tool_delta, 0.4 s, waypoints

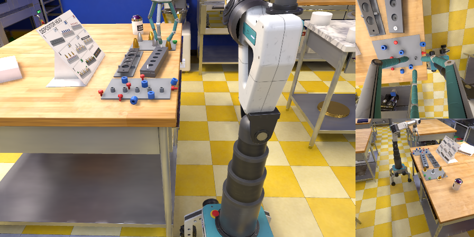R -70 313 1051, -4 100 0, 78 3 -63, 43, tips 0 -28 200, 24 14 200, -24 14 200. Base. Camera 1438, -1 56 83, 100 2 0

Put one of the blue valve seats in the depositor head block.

R556529664513491496501t500500500i500500500m500501500 B500500500
